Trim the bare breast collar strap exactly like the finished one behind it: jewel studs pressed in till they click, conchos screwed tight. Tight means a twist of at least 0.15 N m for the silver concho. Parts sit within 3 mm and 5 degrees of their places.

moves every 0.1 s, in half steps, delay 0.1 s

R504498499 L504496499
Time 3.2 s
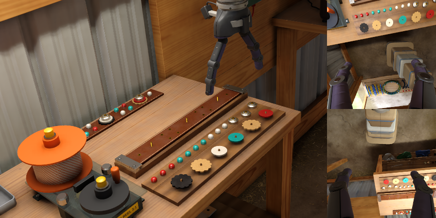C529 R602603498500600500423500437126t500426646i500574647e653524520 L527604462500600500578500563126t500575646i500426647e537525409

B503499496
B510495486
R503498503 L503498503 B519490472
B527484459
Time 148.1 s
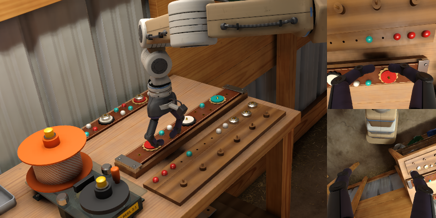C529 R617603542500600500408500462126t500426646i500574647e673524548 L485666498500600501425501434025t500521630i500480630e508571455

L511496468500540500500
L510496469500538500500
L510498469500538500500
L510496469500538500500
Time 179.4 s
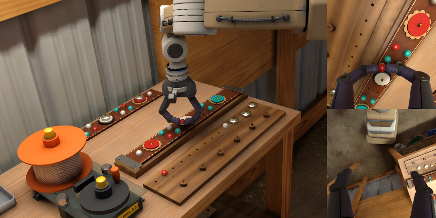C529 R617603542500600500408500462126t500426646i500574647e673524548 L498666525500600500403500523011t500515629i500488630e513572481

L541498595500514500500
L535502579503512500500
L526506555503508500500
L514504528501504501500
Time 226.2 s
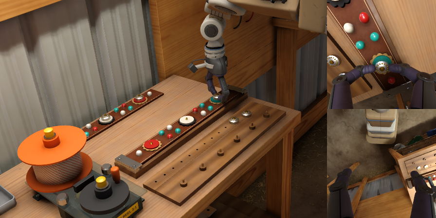C529 R617603542500600500408500462126t500426646i500574647e672524548 L524670560500600500484500599024t500522630i500481630e534573511

L503498497500620500500
L504498499500622500500e507504505
L504496499500622500500e506508503
L504498499500618500500
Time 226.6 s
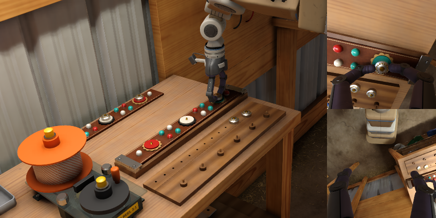C529 R617603542500600500408500462126t500426646i500574647e673524548 L524670560500600500564500577024t500522630i500481630e534574511

L504498499500620500500e507500507
L504496499500612500500
L504498499500574500500
L506498497500530500500
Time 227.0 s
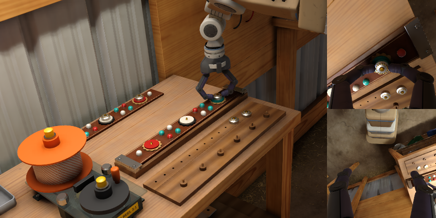C529 R617603542500600500408500462126t500426646i500574647e673524548 L524670560500600500600500509024t500522630i500481630e534572512

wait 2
Lt500496498i500508497
Lt500499499i500503499
Lt500501500i500499500
L503496497t500503500i500497500
L503496497t500504501i500497500
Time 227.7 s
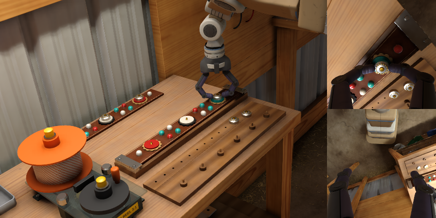C529 R617603542500600500408500462126t500426646i500574647e673524548 L524670560500600500600500503028t500523629i500479630e534572512

Lt500504500
Lt500501500
Li500498500
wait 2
L503496497500492500500i500499500
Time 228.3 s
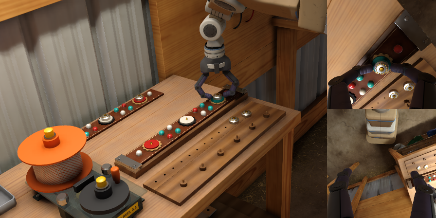C529 R617603542500600500408500462126t500426646i500574647e672524548 L524670560500600500600500503033t500525630i500475630e534572512

L503496497500454500500
L504496496500412500500
L504496496500388500500
L503498494499382501500
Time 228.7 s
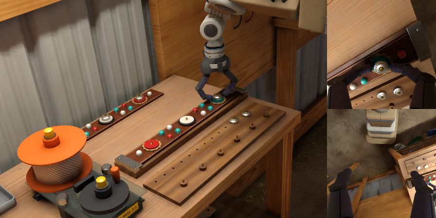C529 R617603542500600500408500462126t500426646i500574647e672524548 L524670560500600500586499551034t500525630i500475630e533574511

L503498494499382501500
L504496496499386501500
L504496496501386501500
L504496499501384501500
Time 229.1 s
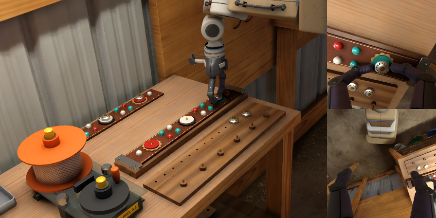C529 R617603542500600500408500462126t500426646i500574647e673524548 L524670560500600500522500598034t500525630i500475630e533578511

L504498496500382500500e507514507
L506496497500384500500e508506509
L506496497499384501500e511500506
L503496497500382500500
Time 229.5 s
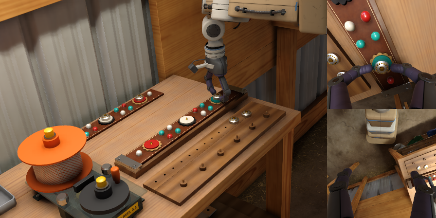C529 R617603542500600500408500462126t500426646i500574647e673524548 L524670560500600500442500582034t500525630i500475630e534580511

L503496497500384500500e507500507
L504496496500382500500
L504496499500382500500e508498506
L504498496500384500500
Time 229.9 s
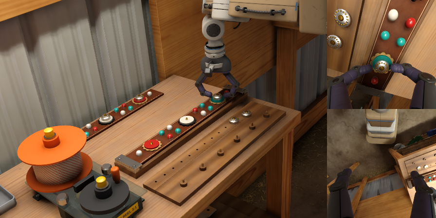C529 R617603542500600500408500462126t500426646i500574647e672524548 L524670560501600500401501512034t500525630i500475630e534580511

L503494497499384501500e511502506
L504496496499382501500e510502508
L503496500501384501500
L503496497501382501500e503502503
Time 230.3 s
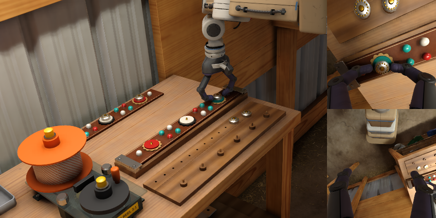C529 R617603542500600500408500462126t500426646i500574647e672524548 L524670560500600500423500436034t500525630i500475630e534580511

L502496496500384500500
L503496497500382500500e508498506
L504498496500382500500
L503496497500384500500e507500505
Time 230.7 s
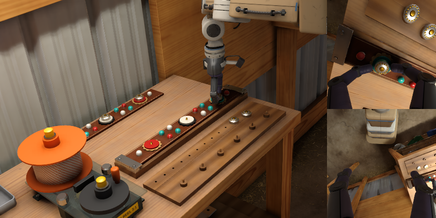C529 R617603542500600500408500462126t500426646i500574647e672524548 L524670560500600500495500400034t500525630i500475630e534580511

L503496494500382500500
L503496497501384501500t500495500i500505500e503498503
L502496496501382501500
L503496497500390500500i500505500
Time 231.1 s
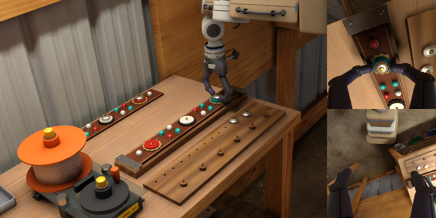C529 R617603542500600500408500462126t500426646i500574647e672524548 L524670560500600500570500428028t500523630i500478630e534580511

L504498496500428500500t500502500i500505500
L504498496500478500500i500502500
L503496497500542500500t500499499i500504498
L504496496500592500500t500495498i500507496
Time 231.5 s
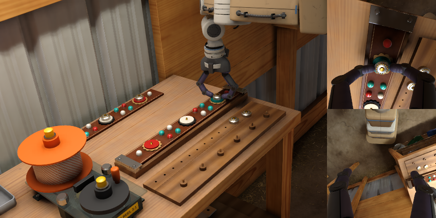C529 R617603542500600500408500462126t500426646i500574647e672524548 L524670560500600500583500444027t500524630i500480631e534582511

L506496497500618500500t500493497i500510495
L504496496500622500500t500494498e505480506
L506496497500622500500t500494498i500510496
L504496496500622500500
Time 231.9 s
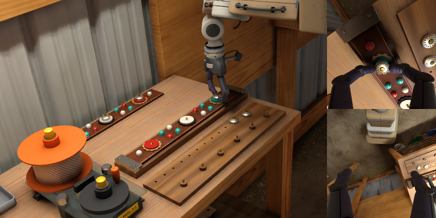C529 R617603542500600500408500462126t500426646i500574647e672524548 L524670560500600500514500401023t500522629i500482629e534577511

L504498496500622500500t500496499i500507499
L503500494500620500500t500498500i500504500
L503500494500622500500
L502500496500620500500e506502503
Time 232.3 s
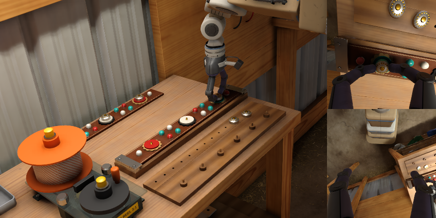C529 R617603542500600500408500462126t500426646i500574647e672524548 L525670560500600500434500425023t500522629i500482630e534574512

L502500496500622500500
L502502496500622500500e504508507
L503502497500620500500e507510505
L503502497500620500500e505512506
